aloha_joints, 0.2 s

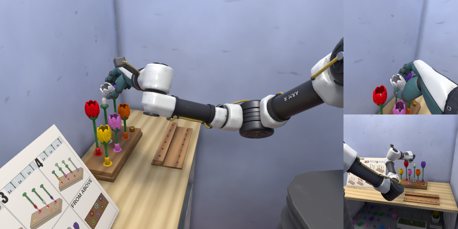R joints 11 42 100 -17 -70 99, 514 -562 266, 65 -26 -72, 7 -92 39, 33, tips 15 23 124, 24 71 125, 7 71 125, -10 42 58, -22 41 53. Torso joints 418. Base. Camera 410 216 597, -11 -87 -48, -99 11 3
[0.192, 0.726, 1.750, -0.304, -1.230, 1.731, 0.34, 0.015, 0.023, 0.124, 0.024, 0.071, 0.125, 0.007, 0.071, 0.125, -0.010, 0.042, 0.058, -0.022, 0.041, 0.053, 0.418, 0.000, 0.000, 0.000]

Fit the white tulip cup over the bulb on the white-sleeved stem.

[0.271, 0.700, 1.675, -0.337, -1.252, 1.857, 0.19, 0.015, 0.027, 0.123, 0.023, 0.068, 0.125, 0.006, 0.069, 0.125, -0.010, 0.042, 0.058, -0.022, 0.041, 0.053, 0.418, 0.000, 0.000, 0.000]
